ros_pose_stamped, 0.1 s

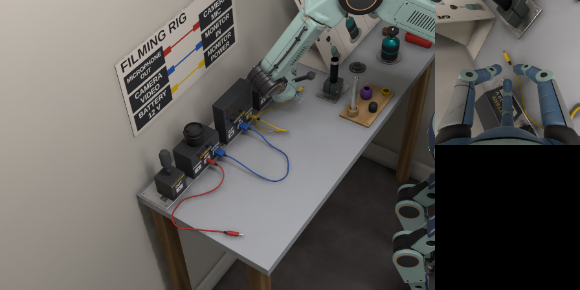R 473 -73 70, -15 -69 -71, 15 69 -71, 25, tips 0 -20 147, 17 10 147, -18 10 147. Base. Camera 233 1287 1309, 24 -64 -73, -96 -25 -9
pose: {position: {x: 0.4733, y: -0.0726, z: 0.0696}, orientation: {x: -0.100, y: -0.918, z: 0.380, w: 0.042}}
gripper: {position: 0.0246}
thumb: {thumb_x: 0.0000, thumb_y: -0.0204, thumb_z: 0.1467}
index: {index_x: 0.0174, index_y: 0.0101, index_z: 0.1467}
middle: {middle_x: -0.0177, middle_y: 0.0101, middle_z: 0.1466}
base: {forward: 0.0000, left: 0.0000, turn_left: 0.000}

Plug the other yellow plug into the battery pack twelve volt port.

pose: {position: {x: 0.4724, y: -0.0848, z: 0.0594}, orientation: {x: -0.094, y: -0.919, z: 0.381, w: 0.040}}
gripper: {position: 0.0243}
thumb: {thumb_x: 0.0000, thumb_y: -0.0205, thumb_z: 0.1468}
index: {index_x: 0.0174, index_y: 0.0101, index_z: 0.1471}
middle: {middle_x: -0.0174, middle_y: 0.0101, middle_z: 0.1470}
